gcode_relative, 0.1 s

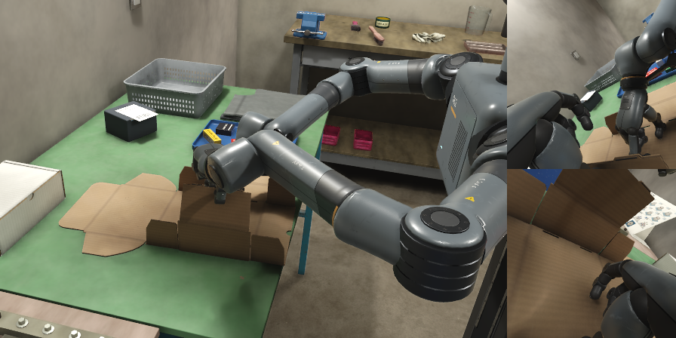R 603 -13 866, 7 11 -99, 49 86 12, 29, tips 18 15 108, 27 78 109, 6 44 75, -13 40 67. L 597 110 1022, 21 -35 -91, -47 78 -41, 29, tips 17 -15 108, 27 -78 109, 6 -43 75, -13 -40 67. Base. Camera 380 963 1548, 14 -86 -49, -98 -18 5

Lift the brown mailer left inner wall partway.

T1 G91 G1 X0.2 Y-8.1 Z14.0 A0.0 B0.0 C0.0 S30.8
T2 G91 G1 X-0.1 Y8.7 Z8.0 A0.7 B0.6 C0.1 S28.5
M100 (base) 0.0 0.0 0.1
